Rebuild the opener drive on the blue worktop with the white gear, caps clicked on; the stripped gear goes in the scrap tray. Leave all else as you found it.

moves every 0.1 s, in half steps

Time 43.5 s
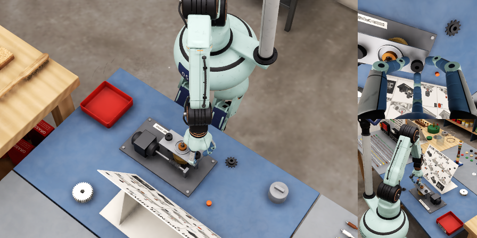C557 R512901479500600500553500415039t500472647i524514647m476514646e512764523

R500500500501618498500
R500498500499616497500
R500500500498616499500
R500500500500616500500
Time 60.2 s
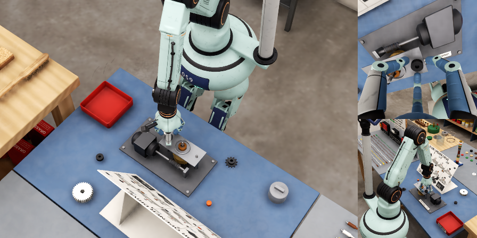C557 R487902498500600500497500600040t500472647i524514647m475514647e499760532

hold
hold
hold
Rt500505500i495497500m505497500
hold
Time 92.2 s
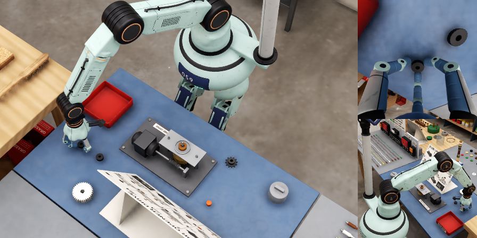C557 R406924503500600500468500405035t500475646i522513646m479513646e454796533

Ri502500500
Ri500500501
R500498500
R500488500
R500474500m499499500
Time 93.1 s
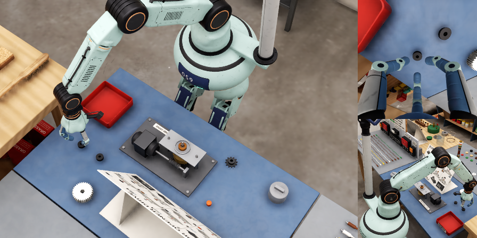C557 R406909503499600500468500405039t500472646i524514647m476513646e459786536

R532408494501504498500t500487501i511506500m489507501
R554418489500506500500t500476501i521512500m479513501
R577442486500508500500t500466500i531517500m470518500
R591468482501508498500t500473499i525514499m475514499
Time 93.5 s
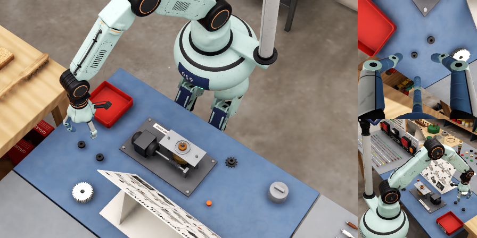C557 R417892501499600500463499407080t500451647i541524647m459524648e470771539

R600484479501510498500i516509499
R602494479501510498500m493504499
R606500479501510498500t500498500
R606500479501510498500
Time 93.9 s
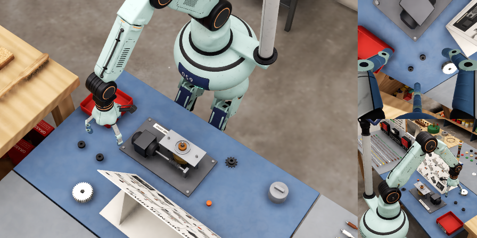C557 R439890496499600500457500410114t500435646i556532647m444532646e481764538

R604500480499510497500
R603500482499510497500
R603500482501510498500
R604500480501510498500
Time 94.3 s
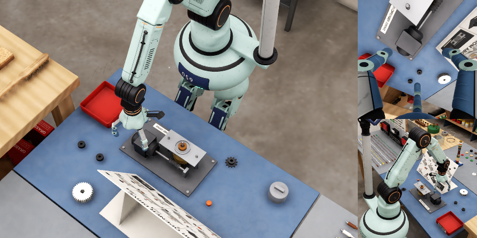C557 R459890492499600500450500413115t500435646i556532647m443533646e491759537

R604500480501510498500
R604500480499510497500
R604500480499510497500
R601502481499510497500
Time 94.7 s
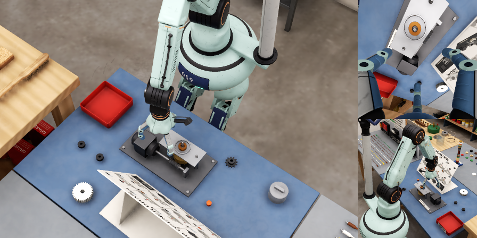C557 R484890488499600500443500418115t500435646i556532647m443533646e501757536

R582514483501508498500
R553536488501506498500
R525552496
R509556499
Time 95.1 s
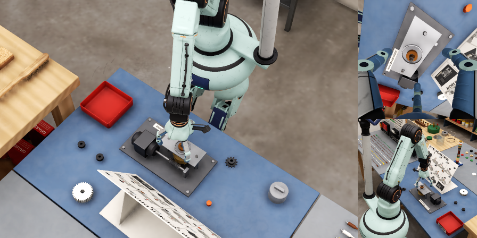C557 R497896485500600501439500421115t500435646i556532647m443533646e505760530

R502550501
R500540500
R500524500
R498510499
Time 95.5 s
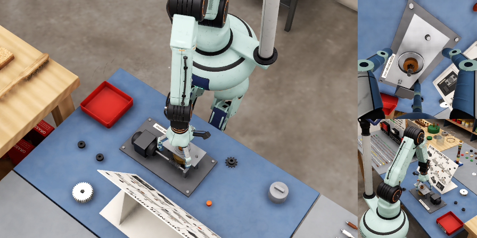C557 R497905485500600500439500420115t500435646i556532647m443533646e504765524

hold
R500500500
Rt500514500i489494500m511494500
hold
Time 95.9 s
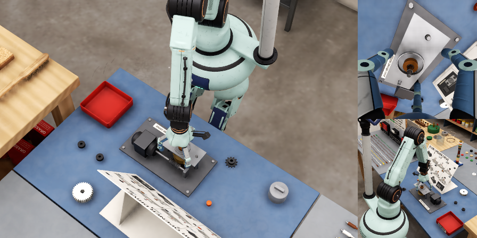C557 R497905485500600500439500420104t500441647i552530647m448530647e503765524

Rt500512500i490494500m511494500
Rt500495500i500499500m500499500
Rt500500501i496496500m503497500
Rt500506500i490493500m509494500
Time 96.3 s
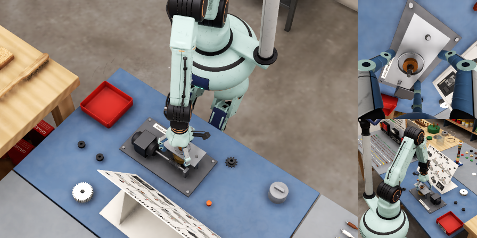C557 R497905485500600500439500420096t500441647i547527647m453527647e504765524

Rt500513500i483490499m516490499
Rt500513499
Rt500516499i487490498m513490498
Rt500518498i492490498m509490498
Rt500516499i494489498m507489498
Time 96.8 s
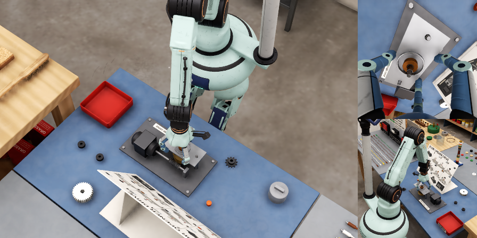C557 R497905485500600500439500420083t500443647i538526646m462526646e503765524

Ri494488498m506488498
hold
R500488500i495487498m506487498
R500468500
R500450500i496487498m505488498
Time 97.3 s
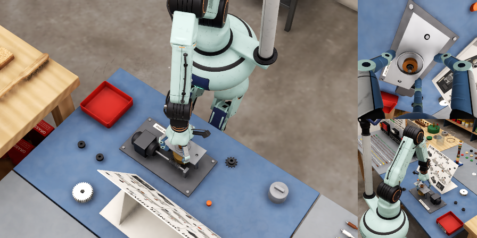C557 R497901485500600500439500420083t500442647i538524646m462525646e504764526

R499436502
R480442504500500500500m504488498
R446460505
R416480505i497488499m502488499
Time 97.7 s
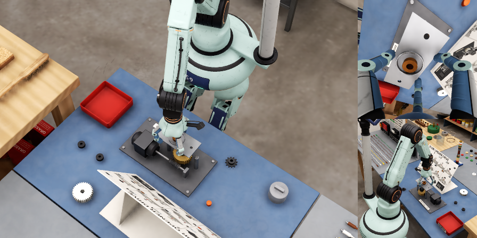C557 R492891486500600500440500420083t500441646i539524646m462524646e504757534

R398492508
R391498510
R389500509
R389500509
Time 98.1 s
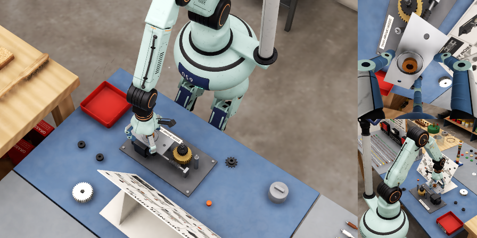C557 R466890488501600500439500420084t500441646i539524647m461524646e494760535

R391500510
R389498509
R389498511501500503500
R389500511
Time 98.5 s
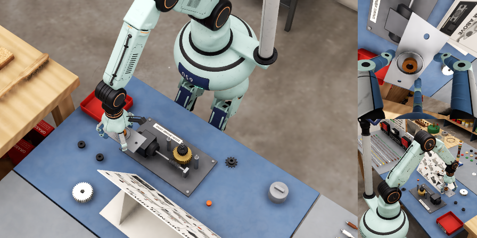C557 R442890490501600500440500420084t500441646i539524647m461524646e483765535

R392500508
R392506508
R396516509
R411538508
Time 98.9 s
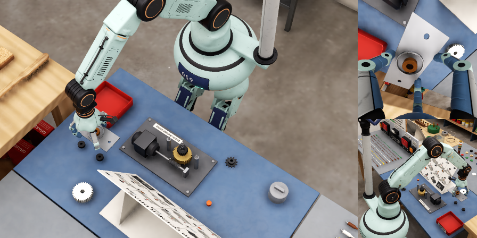C557 R421892492501600500439501420084t500441646i539524647m461524646e471774535

R437564506
R465586503
R487596500
R498588499
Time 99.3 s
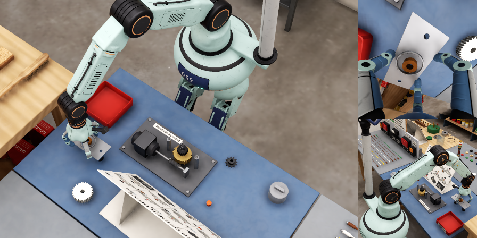C557 R412909493501600500439501420084t500441646i539524647m461524646e461787531

R503568499
R503550499
R503534499
R502520501
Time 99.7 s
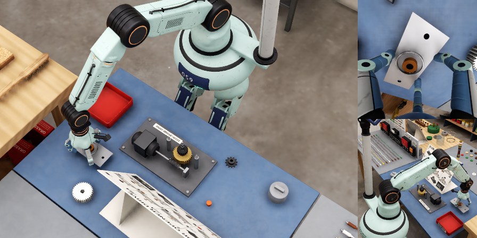C557 R412921492500600500439500420084t500441646i539524647m461524646e459795529

hold
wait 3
R500500500t500513500i497492499m503491499
Rt500504500i499497500m501497500
Rt500499500i501501500m499501500
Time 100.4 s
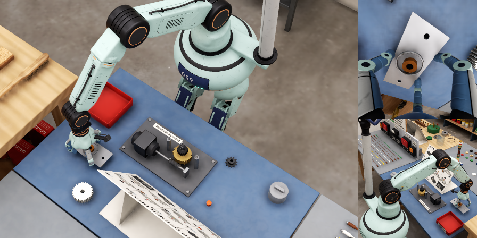C557 R412922493500600500439500420084t500441646i539524647m461524646e458796528

Rt500497500i503502500m497502500
Rt500495500i505502500m495502500
Rt500487500i520509500m481509500
Rt500490500
Rt500498500i512506500m488506500
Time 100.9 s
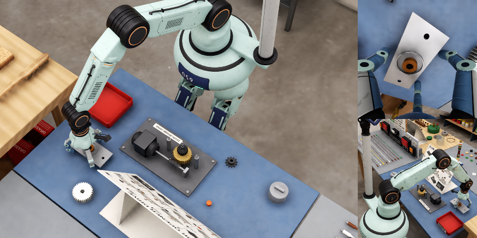C557 R412922493500600500439500420106t500431647i550529647m451529647e458796528

Rt500505500
hold
Rt500503500
R500498500
R500494500
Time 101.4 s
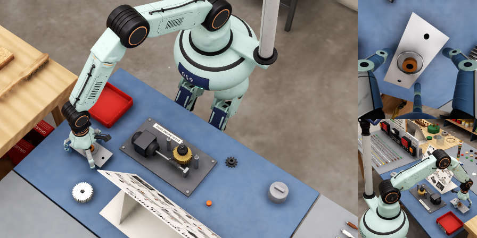C557 R412922493500600500439500420116t500434647i557533647m443533647e458795529

R500478500
R500458500
R500432500
R504414499t500505500i496497500m505497500
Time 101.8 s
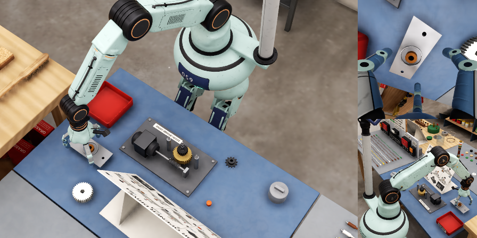C557 R412911493500600500439500420115t500434647i557533647m443533647e461789530

R517402499t500511500i491494500m510494500
R537404498t500511500i491494500m510494500
R562422498t500508500i490495500m510494500
R586444495t500505500i490495500m510494500
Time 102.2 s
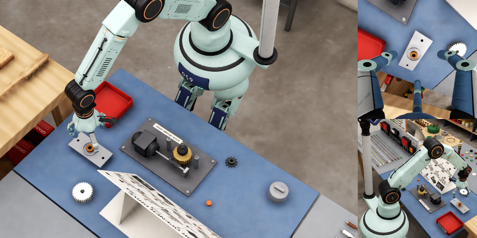C557 R420894492500600500439500420093t500445647i548527647m453527647e470774535

R603470495t500504500i490495500m510494500
R609488495t500505500i490494500m510494500
R609498495t500507500i490494500m510494500
R612500493t500511500i489494500m510494500
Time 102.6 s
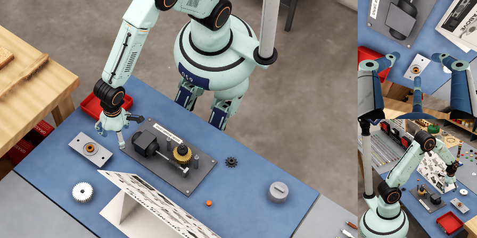C557 R446890491499600500439500420069t500452647i535520647m466520647e483764536

R614500494t500512500i495497500m504497500
R613500496t500512500i495497500m504497500
R613500496t500502500i496498499m504498499
R612500493t500504499i490494498m509495498
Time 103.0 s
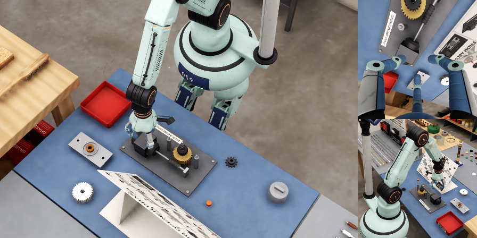C557 R470890490499600500439500420053t500463647i529517647m472516646e494759537

R612500493i498499499m502499499
R611500495t500506499i496497499m504498499
R607504496499500497500t500500501i502501500m498501500
R592512495t500502500i497498499m503498499
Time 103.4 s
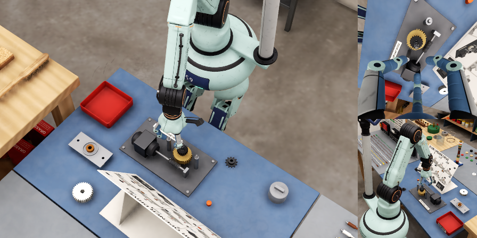C557 R493890489499600500439499420045t500466646i525514646m475515645e504756536

R563536496t500500501i503502501m497502501
R528558499
R507564498
R500558500t500505500i497498501m503498501
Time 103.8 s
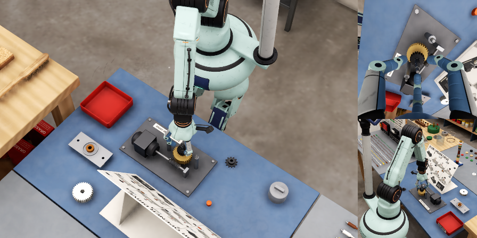C557 R499902488500600500439500420048t500467647i528516647m473516646e506761528

R500548500i496498500m503498500
R500536500t500506500m504497500
R500518500t500503500m501499500
Rt500504499i495497499m505497499
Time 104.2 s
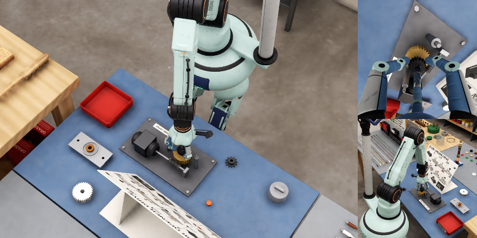C557 R499908488500600500439500421038t500473647i523514647m477513646e504766523

Rt500502500i497498500m503499500
R500500500t500504499i496498499m504498499
R500498500t500507498i493496497m507496497
R500480500t500509496i489494495m511494495
R500460500
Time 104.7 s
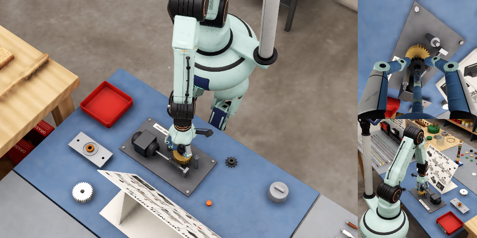C557 R499905488500600500439500420034t500475646i522513646m478513646e504765524

R500446500m510494496
R500438500t500507498
R504434499
R514440496
